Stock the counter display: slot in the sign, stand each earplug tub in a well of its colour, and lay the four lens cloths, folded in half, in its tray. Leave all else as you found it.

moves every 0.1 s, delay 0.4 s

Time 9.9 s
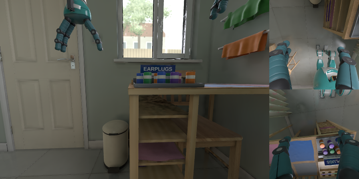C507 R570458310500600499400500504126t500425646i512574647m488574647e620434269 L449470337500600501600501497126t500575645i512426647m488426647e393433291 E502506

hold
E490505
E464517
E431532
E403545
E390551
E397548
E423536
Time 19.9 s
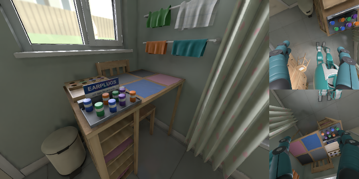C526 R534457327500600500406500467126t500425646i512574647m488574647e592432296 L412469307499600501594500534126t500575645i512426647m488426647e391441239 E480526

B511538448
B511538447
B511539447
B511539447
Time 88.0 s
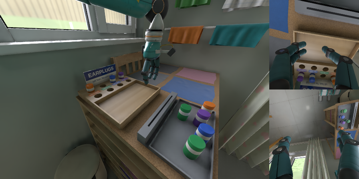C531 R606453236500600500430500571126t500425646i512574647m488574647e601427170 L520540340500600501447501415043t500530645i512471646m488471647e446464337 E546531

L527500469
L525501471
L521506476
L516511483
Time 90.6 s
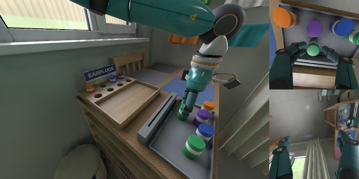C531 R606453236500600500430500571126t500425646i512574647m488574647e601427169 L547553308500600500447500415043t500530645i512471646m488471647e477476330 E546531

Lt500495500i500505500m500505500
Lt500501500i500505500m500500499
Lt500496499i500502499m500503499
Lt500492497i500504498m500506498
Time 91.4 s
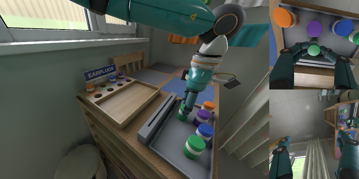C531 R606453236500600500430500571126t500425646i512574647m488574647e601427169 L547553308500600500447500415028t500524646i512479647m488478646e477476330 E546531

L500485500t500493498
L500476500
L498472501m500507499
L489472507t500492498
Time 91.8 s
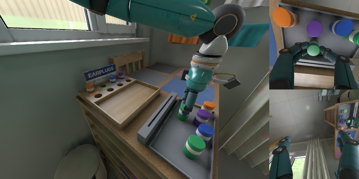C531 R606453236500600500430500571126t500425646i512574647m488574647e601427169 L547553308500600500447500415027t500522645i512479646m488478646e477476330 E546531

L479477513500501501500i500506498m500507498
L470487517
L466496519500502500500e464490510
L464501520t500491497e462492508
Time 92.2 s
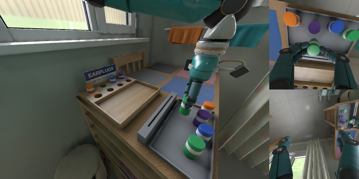C531 R606453236500600500430500571126t500425646i512574647m488574647e601427169 L546544309500600500447500415027t500522645i512479646m488478647e475470331 E546531

L464501521499501500500m500507498e462494506
L465500521499501500500
L464501520500502501500
L464500520i500506498m500508498
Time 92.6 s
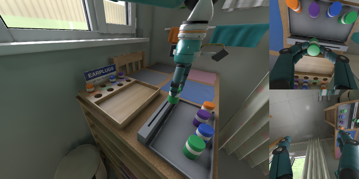C531 R606453236500600500430500571126t500425646i512574647m488574647e601427169 L534538316500600501445501416026t500522645i512479646m488478647e462465336 E546531

L464500521500501500500
L465501521500502500500t500490497
L465501521
L465500520500501501500
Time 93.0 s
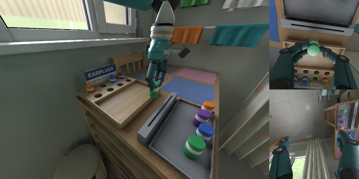C531 R606453236500600500430500571126t500425646i512574647m488574647e601427169 L518538325500600500443500418026t500522645i512479646m488478647e445462337 E546531

L464500520500501501500
L464501521500502500500
L464501521
L464500521500501500500
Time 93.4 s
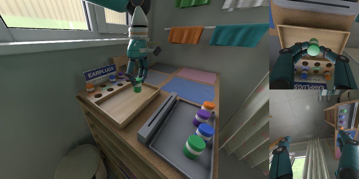C531 R606453236500600500430500571126t500425646i512574647m488574647e601427169 L503538334500600500442500419026t500522645i512479646m488478647e429459335 E546531

L465500521500501500500
L465501520500502500500
L465501521
L466501520500501501500
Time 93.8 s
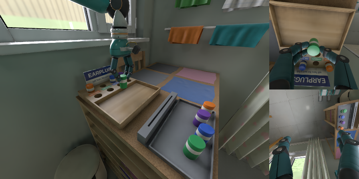C531 R606453236500600500430500571126t500425646i512574647m488574647e601427169 L486539343500600500440500420026t500522645i512479646m488478647e416456331 E546531

L469504518500501501500
L475509514501501500500
L482514510
L488514507
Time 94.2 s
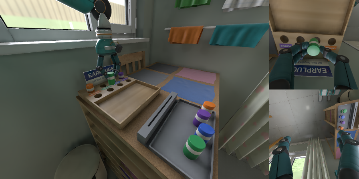C531 R606453236500600500430500571126t500425646i512574647m488574647e601427169 L473539351500600500438500421026t500522645i512479646m488478647e406452325 E546531

L493510505
L497505502
L499502500
L500500500
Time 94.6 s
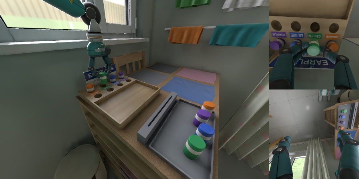C531 R606453236500600500430500571126t500425646i512574647m488574647e601427169 L459543359500600500437500422026t500522645i512479646m488478647e402451323 E546531

hold
hold
hold
L500501499
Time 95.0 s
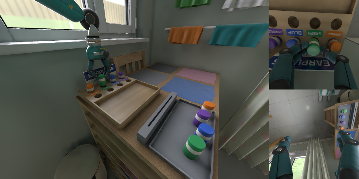C531 R606453236500600500430500571126t500425646i512574647m488574647e601427169 L457546360500600500437500422026t500522645i512479646m488478647e402451323 E546531

hold
L499501499
L499502500
L499504500
L500504500
L500504500
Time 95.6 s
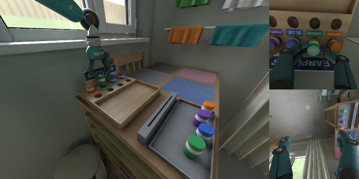C531 R606453236500600500430500571126t500425646i512574647m488574647e601427169 L457546360500600500437500422026t500522645i512479646m488478647e402451323 E546531

L500504500
L500505500
L500504500
L500502500
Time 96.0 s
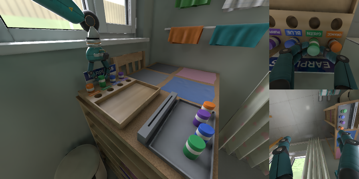C531 R606453236500600500430500571126t500425646i512574647m488574647e601427170 L457547360500600500437500422026t500522645i512479646m488478647e402452323 E546531

L500501500501500500500
hold
hold
L501501500
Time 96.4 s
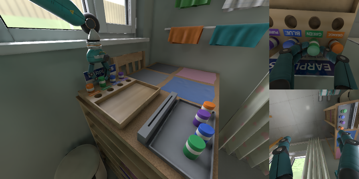C531 R606453236500600500430500571126t500425646i512574647m488574647e601427170 L457549360500600500437500422026t500522645i512479646m488478647e402453324 E546531

L501504500
L500506500
L499505500
L499505500e504498502
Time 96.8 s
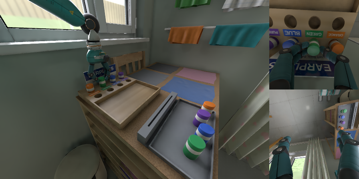C531 R606453236500600500430500571126t500425646i512574647m488574647e601427170 L457549360500600501437501422026t500522645i512479646m488478647e402453324 E546531

L500505500e504498502
Le502500501
hold
hold
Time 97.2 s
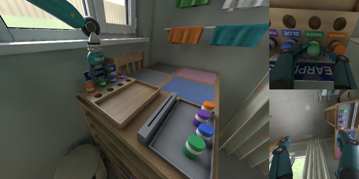C531 R606453236500600500430500571126t500425646i512574647m488574647e601427169 L457551360500600501437501422026t500522645i512479646m488478647e403454324 E546531

hold
Lt500493498i500505499m500507498
Lt500498500i500502500m500502500
Lt500501500i500499500m500499500
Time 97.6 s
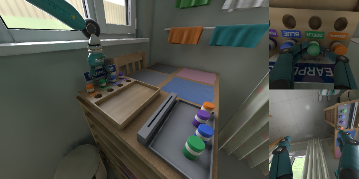C531 R606453236500600500430500571126t500425646i512574647m488574647e600427169 L457553360500600502437501422026t500522645i512479646m488478647e404454324 E546531

Lt500502500i500498500m500498500
Lt500503500i500497500m500497500
Lt500504500i500496500m500496500
Lm500496500
Li500497500
Lt500501500
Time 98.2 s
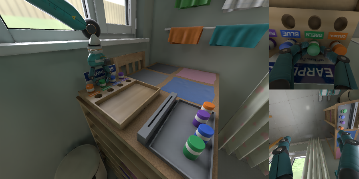C531 R606454236500600500430500571126t500425646i512574647m488574647e601427169 L457553360500600501437501422030t500524646i512477646m488477647e404454325 E546531

Lt500501500
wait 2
L500492500t500502500i500498500m500498500
L500484500
L502475499t500502500i500498500
